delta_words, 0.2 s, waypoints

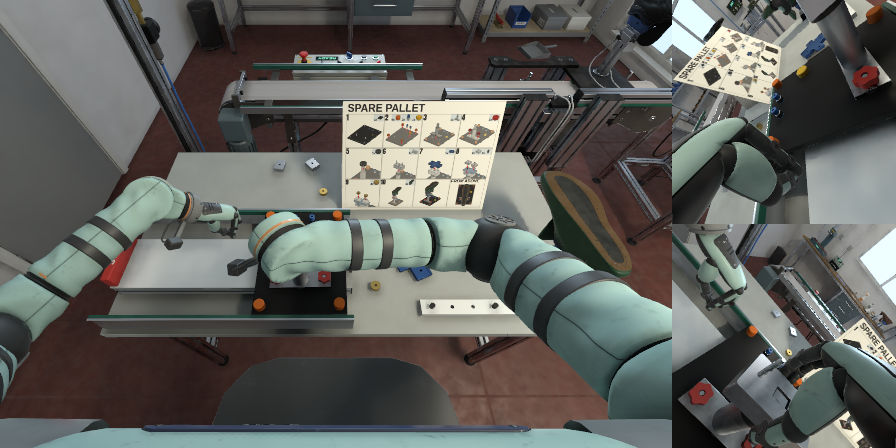R -84 511 289, 0 100 0, -5 0 100, 59, tips 13 3 105, 18 75 105, 3 75 105. L -247 598 384, 0 100 0, -87 0 -50, 0, tips 12 -36 100, 19 -38 104, 4 -38 103. Base. Head 0 54. Camera 717, 0 82 57, 100 0 0

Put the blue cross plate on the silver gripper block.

R up 20 open 1t500501500i500500500m500501500 L right 0 tipaway 0t503480490i497509495m499509494 B500500500
